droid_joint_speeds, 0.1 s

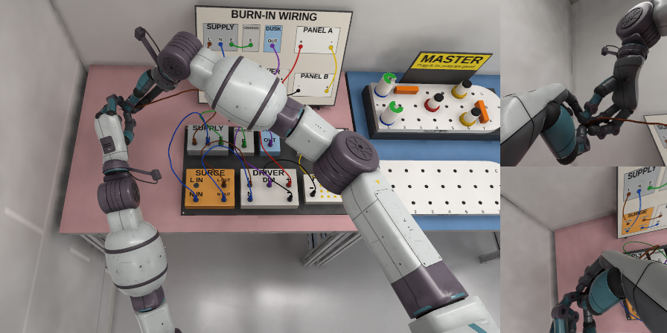R joints 91 -2 -66 52 76 -76 103, 839 286 317, -22 80 -56, 59 -35 -73, 4, tips 20 45 153, 34 69 154, 9 71 155. L joints 31 15 4 102 27 -24 16, 844 305 304, 86 -31 -41, -50 -31 -81, 0, tips 23 -44 132, 29 -71 136, 9 -56 78. Torso joints 552. Base. Camera 216 198 1201, 38 -18 -91, -28 -96 7

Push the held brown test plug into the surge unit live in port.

[0.00, 0.00, 0.00, 0.00, 0.00, 0.00, 0.00, 1.00, -0.001, 0.009, 0.003, 0.002, -0.011, 0.003, 0.000, 0.000, 0.000, 0.00, 0.00, 0.00, 0.00, 0.00, 0.00, 0.00, 0.98, 0.000, 0.030, -0.001, 0.009, -0.031, -0.006, 0.000, 0.000, 0.000, 0.000, 0.000, 0.000, 0.00]
